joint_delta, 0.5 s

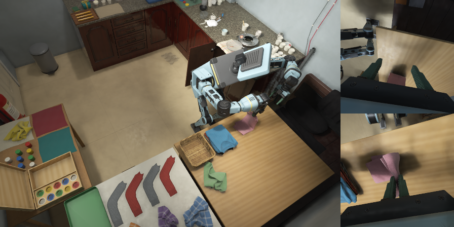R joints 137 9 -87 91 102 -94 79, 480 24 903, 0 0 -100, -6 100 0, 9. L joints 136 73 -86 121 114 -85 -39, 430 279 908, 0 -35 -94, 100 2 0, 79. Torso joints 277. Base. Camera 1056 -1060 2361, -50 27 -83, 44 90 3

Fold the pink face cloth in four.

R475446483457475521536495 L500500501497497490485500
